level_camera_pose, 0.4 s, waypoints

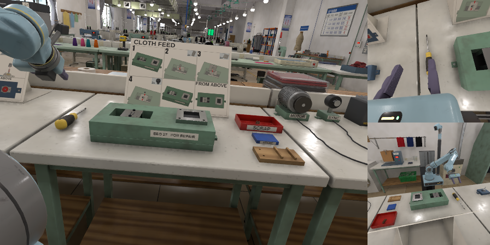R -325 134 629, -3 57 82, 100 0 4, 56. Base. Camera 298, 3 36 93, 100 -8 0
R419534407497557582600500504056 B500500500

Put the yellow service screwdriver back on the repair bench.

R419533407497557582600500503056
